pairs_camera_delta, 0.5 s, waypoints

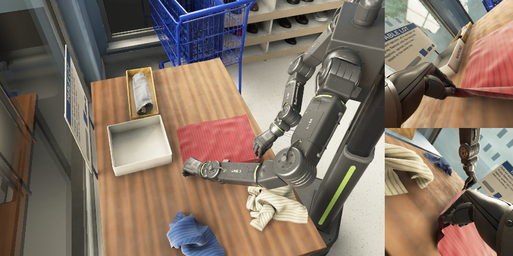R 282 114 1311, -14 73 67, -87 24 -44, 0, tips 11 33 106, 15 45 106, 3 41 107, -11 38 102, -23 39 92. L -6 172 1268, -20 50 84, 74 65 -21, 0, tips 13 -35 104, 18 -41 105, 1 -40 107, -11 -38 103, -24 -40 92. Base. Camera 1906, -3 -67 -74

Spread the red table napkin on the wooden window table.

R: position x=-8 y=-53 z=+4 rotation rx=-0.5 ry=+1.8 rz=+3.8 thumb thumb_x=+4 thumb_y=+25 thumb_z=-10 index index_x=+2 index_y=-16 index_z=-6 middle middle_x=+1 middle_y=-8 middle_z=-4 ring ring_x=+0 ring_y=+0 ring_z=+0 little little_x=+0 little_y=+0 little_z=+0 | L: position x=-11 y=-59 z=+1 rotation rx=+2.1 ry=-1.9 rz=+1.6 thumb thumb_x=+2 thumb_y=-17 thumb_z=-8 index index_x=-1 index_y=+10 index_z=-5 middle middle_x=+2 middle_y=+8 middle_z=-4 ring ring_x=+0 ring_y=+0 ring_z=+0 little little_x=+0 little_y=+0 little_z=+0 | base forward=+0 left=+0 turn_left=+0.0
